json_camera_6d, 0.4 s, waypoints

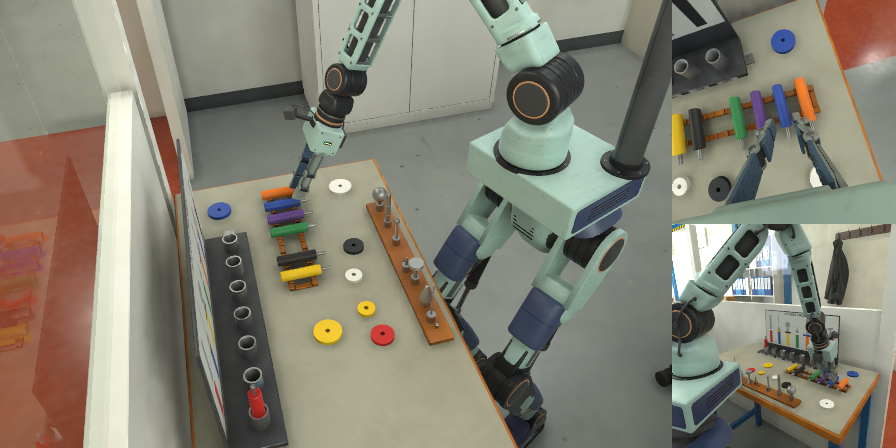R -86 -88 1415, -38 75 54, -23 -64 73, 31. Base. Camera 946, -4 -74 -67
{"arm": {"position": [-0.086, -0.088, 1.415], "rotation": [-0.896, -0.156, -0.416, -0.227, -0.645, 0.730], "gripper": 0.031}, "base": [0.000, 0.000, 0.000]}

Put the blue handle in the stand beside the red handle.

{"arm": {"position": [-0.085, -0.066, 1.437], "rotation": [-0.900, -0.146, -0.411, -0.228, -0.647, 0.728], "gripper": 0.031}, "base": [0.000, 0.000, 0.000]}
